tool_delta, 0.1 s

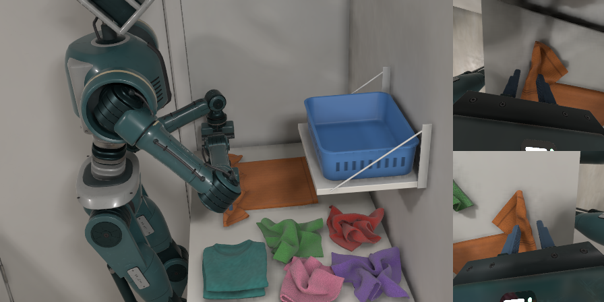R -91 1052 1586, 1 100 0, -100 1 -3, 34. L -105 1054 1909, -1 100 0, 100 1 3, 34. Base. Camera 1845, -4 48 88, 100 8 0

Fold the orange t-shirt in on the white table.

R500508477500499500500 L500492479497500500500
